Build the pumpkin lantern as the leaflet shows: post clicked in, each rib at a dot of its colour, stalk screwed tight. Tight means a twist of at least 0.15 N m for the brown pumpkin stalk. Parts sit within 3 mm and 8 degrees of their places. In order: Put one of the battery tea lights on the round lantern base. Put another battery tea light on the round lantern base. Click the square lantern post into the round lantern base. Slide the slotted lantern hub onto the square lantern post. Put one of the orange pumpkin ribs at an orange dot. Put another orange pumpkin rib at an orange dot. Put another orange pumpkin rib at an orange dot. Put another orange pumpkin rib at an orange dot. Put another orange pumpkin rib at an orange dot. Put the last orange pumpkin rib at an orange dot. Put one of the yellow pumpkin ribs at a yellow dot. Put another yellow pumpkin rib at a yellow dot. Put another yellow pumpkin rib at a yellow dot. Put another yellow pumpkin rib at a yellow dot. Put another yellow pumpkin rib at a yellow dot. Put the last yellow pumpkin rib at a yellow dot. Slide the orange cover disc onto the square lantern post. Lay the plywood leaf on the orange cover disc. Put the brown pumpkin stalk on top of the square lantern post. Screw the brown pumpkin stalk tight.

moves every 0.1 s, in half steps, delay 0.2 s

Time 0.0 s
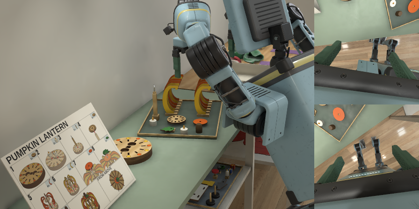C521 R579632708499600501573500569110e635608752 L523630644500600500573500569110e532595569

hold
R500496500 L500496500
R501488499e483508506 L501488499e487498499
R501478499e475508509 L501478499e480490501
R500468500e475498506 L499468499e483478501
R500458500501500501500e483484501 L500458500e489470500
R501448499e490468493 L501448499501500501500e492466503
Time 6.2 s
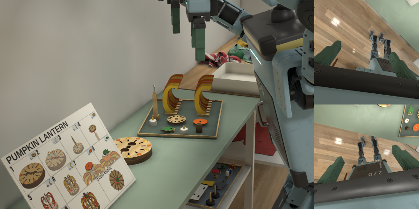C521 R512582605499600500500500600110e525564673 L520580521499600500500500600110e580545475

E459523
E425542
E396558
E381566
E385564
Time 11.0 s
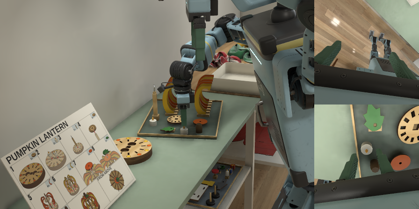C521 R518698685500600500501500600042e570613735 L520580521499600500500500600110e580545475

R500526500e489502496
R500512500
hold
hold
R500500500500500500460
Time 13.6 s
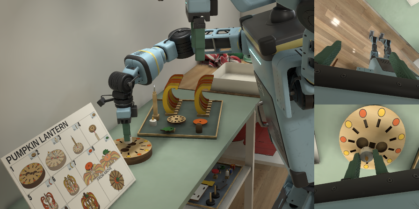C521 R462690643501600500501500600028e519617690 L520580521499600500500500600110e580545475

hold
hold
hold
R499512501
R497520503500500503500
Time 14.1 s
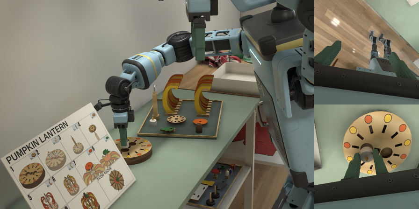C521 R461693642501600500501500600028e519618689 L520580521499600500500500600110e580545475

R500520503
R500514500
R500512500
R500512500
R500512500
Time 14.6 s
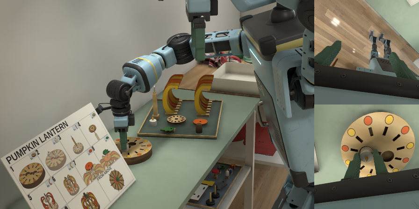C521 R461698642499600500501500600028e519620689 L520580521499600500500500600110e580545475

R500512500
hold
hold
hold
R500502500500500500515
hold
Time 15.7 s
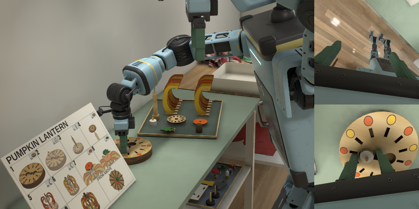C521 R461699642499600500501500600043e519621689 L520580521499600500500500600110e580545475

R512456519501502501500
R524470543502508506500
R538488570506514510500
R547498592508520515500
R550504600509524519500
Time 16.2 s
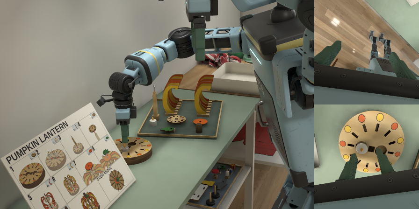C521 R465690649496600502505498600043e524614700 L520580520499600500500500600110e580545475

R553506603509526522500
R553504602507528523500
R550502602507528523500
R552502604507528523500
R549498601506526524500
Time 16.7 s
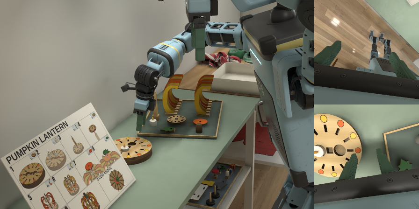C521 R479691679476596513531495595043e545612723 L520580521499600500500500600110e580545475

R546496598503522521500
R540494588503516516500
R532496573502512511500
R517504549501508507500
R502514530
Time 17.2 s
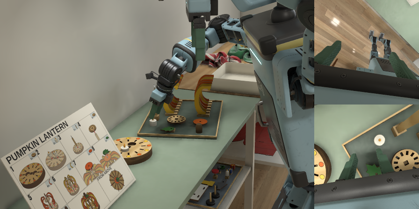C521 R490690702464591521548499588043e569612735 L521580521499600500500500600110e580545475

R496514514
R497508505
hold
hold
R493514504
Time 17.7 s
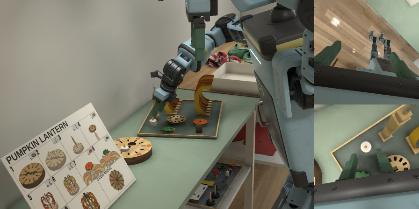C521 R490692708462590522550500586043e571612736 L520580521499600500500500600110e580545475

R483528507501500501500e478502493
R478538511
R478538511
R487534509
R490522506
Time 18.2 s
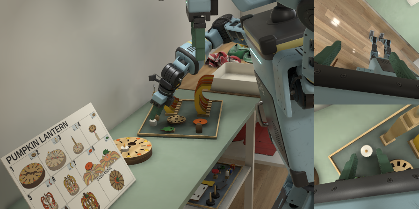C521 R487698710462590522550500586043e566614734 L520580521499600500500500600110e580545475

R496512504
hold
hold
R500498500500502500460
R500500500500502500460
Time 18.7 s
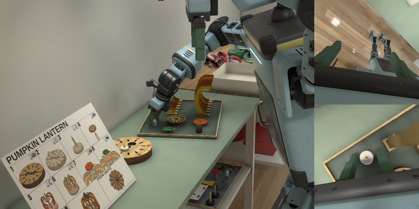C521 R485703711462590522550500586043e564615733 L520580521499600500500500600110e580545475

R499500499500500500465
hold
R501498499
R502486490
R500472476
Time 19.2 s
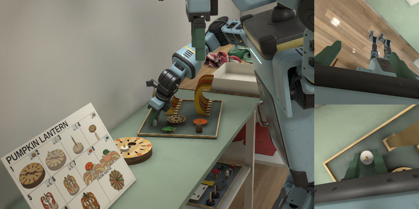C521 R485702711462590523551500586028e564615733 L520580521499600500500500600110e580545475

R488468447
R474470419
R464474399e427498466
R459476390e415498455
R456480387e411502445
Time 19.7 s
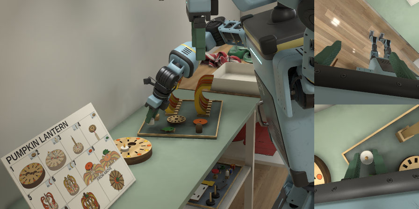C521 R481695694462590523551500586028e555614729 L520580521499600500500500600110e580545475

R457484388e416504438
R457486391
R458492398
R467502414
R474506435
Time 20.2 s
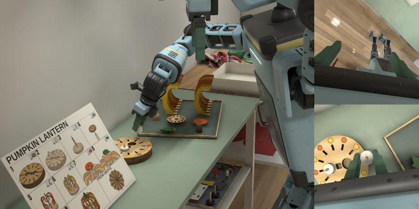C521 R469691662462590523551500586028e533615712 L520580521499600500500500600110e580545475

R484514461
R491520484
R497516497
hold
R500500500500498500500
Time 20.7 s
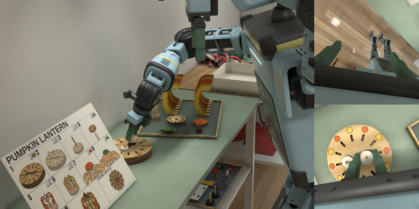C521 R466694655462590523551500586028e527618703 L520580521499600500500500600110e580545475

hold
hold
R500502500
R500506500
R500510500
R500512500
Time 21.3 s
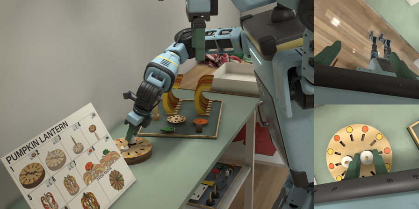C521 R466695655462590522550500586028e527619703 L520580521499600500500500600110e580545475

R500512500
R501512501
R501512501
R500512500
hold
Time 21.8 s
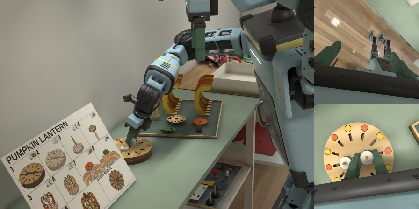C521 R466697655462590522550500587028e527620703 L520580521499600500500500600110e580545475

R500502500
hold
hold
R500502500500500500522
hold
hold
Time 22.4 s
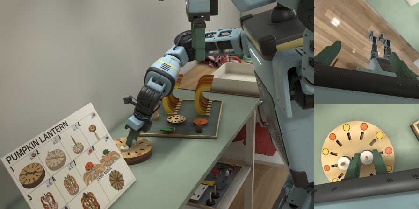C521 R466699655462590522550500587030e527621703 L520580521499600500500500600110e580545475

hold
R499488501
R499468501
R500450503
R504446507499500499500
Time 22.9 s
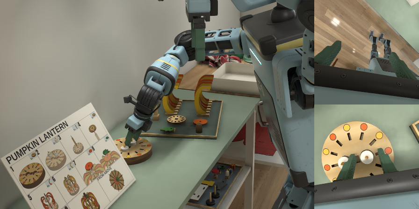C521 R466696655462590522550500587050e527619703 L520580521499600500500500600110e580545475

R513444526498496494500
R525448553498494489500
R534450574497492487500
R537450587495488483500e567462567
R538450594493486480500
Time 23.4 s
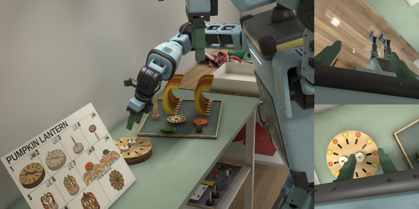C521 R471681665467592519546498589050e535611714 L520580521499600500500500600110e580545475

R539452596491486478500
R539458599491484478500
R536458599491484478500
R535462600493484480500
R533464601491486481500
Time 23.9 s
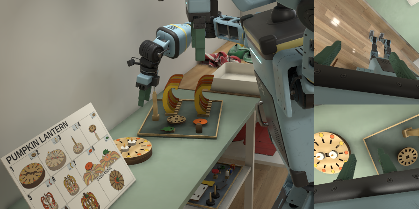C521 R482668695485599508531497595050e555605729 L520580521499600500500500600110e580545475

R531466601493486483500
R525472595492488485500
R520480583495490488500
R516488569496494493500
R511500549499496496500
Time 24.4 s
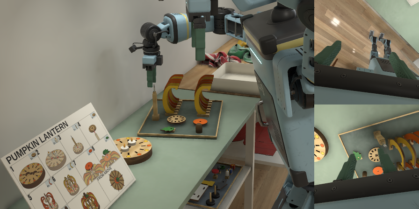C521 R489660720498600500520500598050e566604734 L520580521499600500500500600110e580545475

R506516524500498497500
R502518509
hold
R500502500
hold
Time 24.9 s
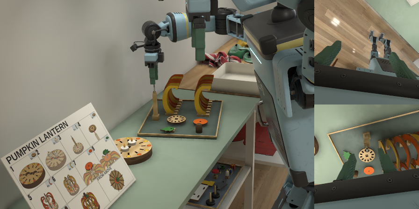C521 R490663725499600500519500598050e567605735 L520580521499600500500500600110e580545475

hold
R497520500
R496542501
R497554503499500499500e489504496
R499554501
R500554500
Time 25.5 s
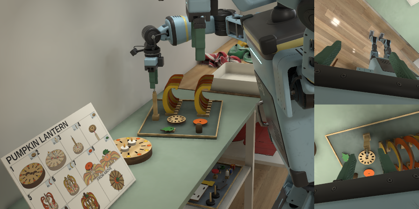C521 R489672725500600500519500598050e566606734 L520580521499600500500500600110e580545475

R501554501
R501544501
R500530500
R500516500
hold
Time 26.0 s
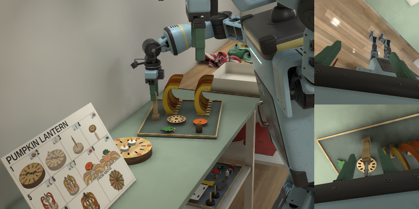C521 R489683725500600499519501598050e564609733 L520580521499600500500500600110e580545475

hold
R500500500500500500460
R500500500500500500460
R500500500500500500460
R500500500500500500471
hold
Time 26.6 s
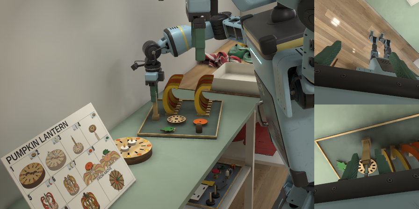C521 R489683725500600499519501598022e564609733 L520580521499600500500500600110e580545475

hold
R500498500
R500486500
R499472499
R499460499
R499456496
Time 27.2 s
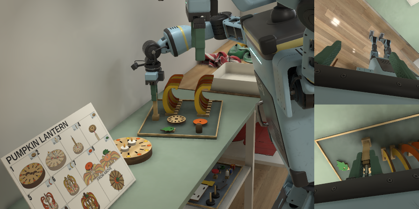C521 R489681725500600499519501598015e565608734 L520580521499600500500500600110e580545475

R488460481500502500500
R477466459501504499500
R462474427501506499500
R452480401500508500500e438486472
R449484388500510500500
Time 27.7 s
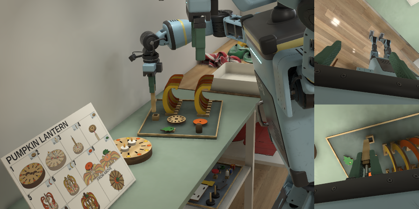C521 R484670716500600500522500598015e560606732 L521580521499600500500500600110e580545475

R451484384500512500500
R456488381500514500500
R458490380500514500500
R459492378500512500500e429492440
R462494376499512501500e432490435
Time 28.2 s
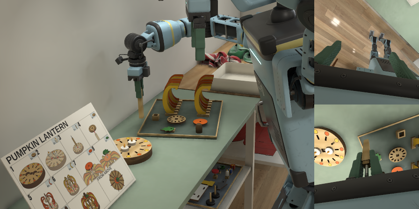C521 R472667684500600500533500594015e541604720 L520580521499600500500500600110e580545475

R467500377499512501500
R473506385500510500500
R480522405500508500500
R486534430499506501500
R494540463
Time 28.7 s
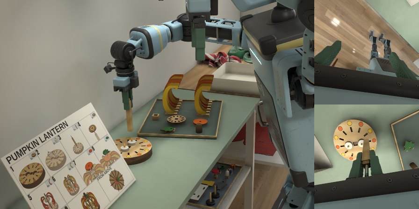C521 R465668653500600500542500591015e525604701 L520580521499600500500500600110e580545475

R498534486
R500520497500500500500
hold
hold
hold
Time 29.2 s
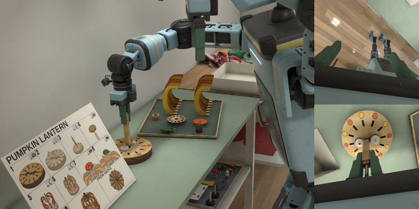C521 R464675648500600500543500590015e522607698 L520580521499600500500500600110e580545475

R503508503501502501500
R503514503500502503500
R503514503
R501512501
R500512500
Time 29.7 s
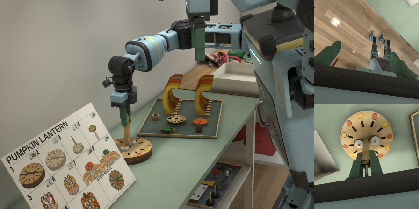C521 R464677649499600499544501590015e523608698 L520580521499600500500500600110e580545475

R500514500
R500514500
R500512500
R500512500
R500516500
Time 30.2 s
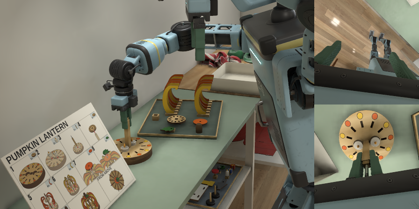C521 R464680648499600499544501590015e523610698 L521580521499600500500500600110e580545475

R499522501
R499526501
R501530501
R501534501
hold
